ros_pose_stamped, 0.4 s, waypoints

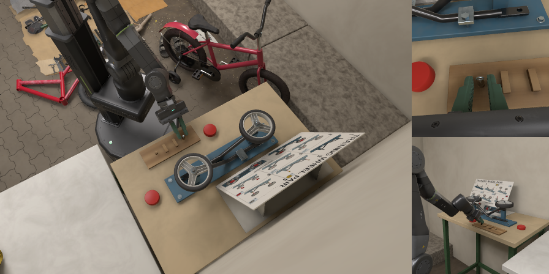R 465 -239 36, 58 -42 -69, -59 -80 -1, 19. Camera 688 -628 964, -13 40 -91, 93 36 3
pose: {position: {x: 0.4652, y: -0.2390, z: 0.0356}, orientation: {x: 0.874, y: -0.289, z: 0.372, w: 0.119}}
gripper: {position: 0.0194}

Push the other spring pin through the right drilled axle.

gripper: {position: 0.0004}
